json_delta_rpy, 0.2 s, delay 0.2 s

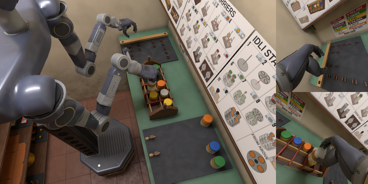R 450 23 216, 14 -2 -99, 99 -7 14, 40, tips 15 20 124, 24 75 125, 6 76 125, -10 43 55, -22 42 51. L 425 457 191, 26 5 -96, -84 -47 -25, 45, tips 15 -17 124, 24 -77 125, 6 -77 125, -10 -41 66, -22 -39 59. Base. Camera 308 -485 944, 6 52 -85, 97 -22 -6

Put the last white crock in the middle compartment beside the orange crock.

{"right": {"position": {"x": 1.1, "y": 6.0, "z": -26.6}, "rotation": {"roll": -0.3, "pitch": 0.1, "yaw": 0.7}, "grip": 0.26}}
